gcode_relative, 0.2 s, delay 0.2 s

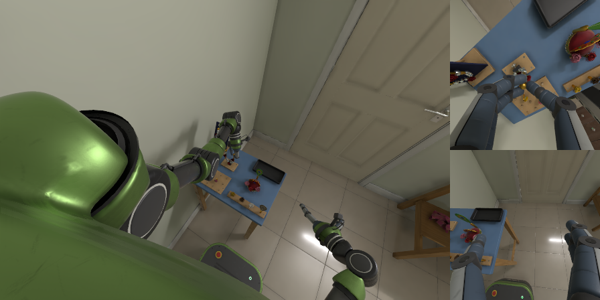R 465 -189 275, 76 11 -64, 14 -99 0, 126, tips 0 -75 146, 12 74 147, -12 74 147. L 594 294 159, 2 1 -100, -66 -75 -2, 0, tips 0 10 145, 12 -7 146, -12 -8 146. Base. Head 32 56. Camera 93 38 1024, 47 30 -83, 54 -84 0

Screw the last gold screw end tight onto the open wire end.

T2 G91 G1 X-0.4 Y0.0 Z0.1 A0.0 B-0.2 C-1.3 S0.0
